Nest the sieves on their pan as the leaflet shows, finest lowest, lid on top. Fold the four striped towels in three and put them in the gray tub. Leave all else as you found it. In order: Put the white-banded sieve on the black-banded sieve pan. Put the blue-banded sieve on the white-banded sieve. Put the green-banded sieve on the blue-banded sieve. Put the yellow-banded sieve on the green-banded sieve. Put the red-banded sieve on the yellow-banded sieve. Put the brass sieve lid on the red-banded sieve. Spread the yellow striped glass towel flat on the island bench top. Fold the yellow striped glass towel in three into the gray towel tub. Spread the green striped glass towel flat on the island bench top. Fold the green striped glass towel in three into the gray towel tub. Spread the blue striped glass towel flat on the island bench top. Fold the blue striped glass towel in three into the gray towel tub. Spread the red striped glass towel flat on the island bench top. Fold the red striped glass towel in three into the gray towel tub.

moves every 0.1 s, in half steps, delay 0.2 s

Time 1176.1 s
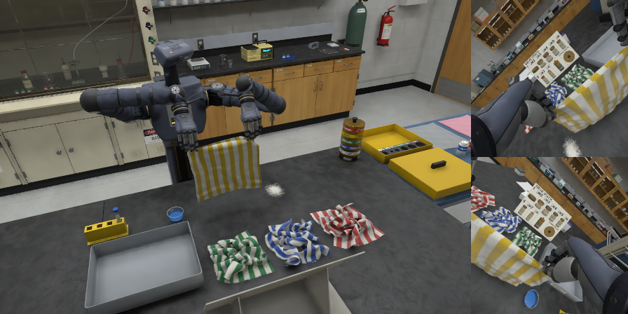C532 R453643506505599487537486408000t516541624i523552626m504551625r487547621l472549609e361597523 L506643523503599486485515598000t514463625i518450625m503450625r487453622l472451609e544644606

hold
hold
hold
hold
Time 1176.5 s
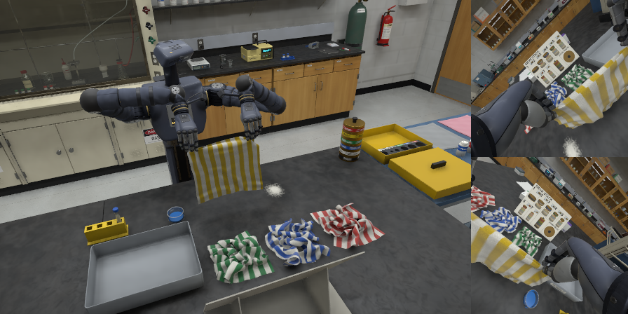C532 R453643506505599487537486408000t516541624i523552626m504551625r487547621l472549609e361597523 L506643523503599486485515598000t514463625i518450625m503450625r487453622l472451609e544644606

hold
hold
hold
hold
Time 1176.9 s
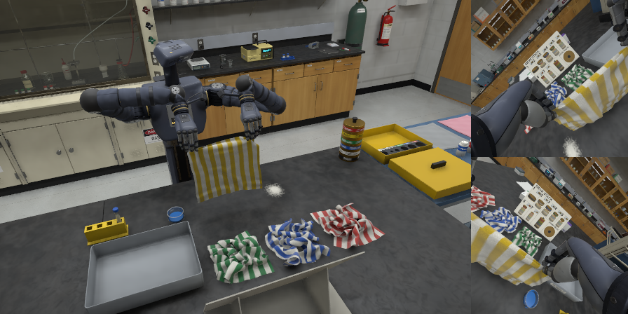C532 R453643506505599487537486408000t516541624i523552626m504551625r487547621l472549609e361597523 L506643523503599486485515598000t514463625i518450625m503450625r487453622l472451609e544644606

hold
hold
hold
hold
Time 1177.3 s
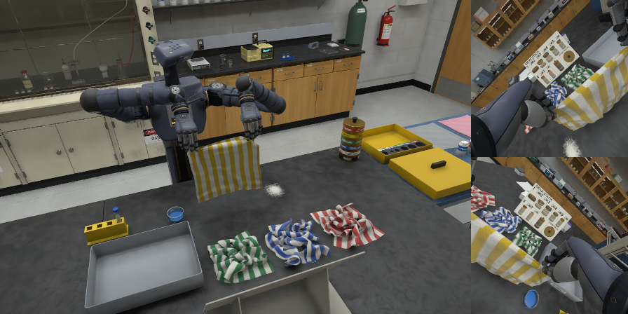C532 R453643506505599487537486408000t516541624i523552626m504551625r487547621l472549609e361597523 L506643523503599486485515598000t514463625i518450625m503450625r487453622l472451609e544644606

hold
hold
hold
hold
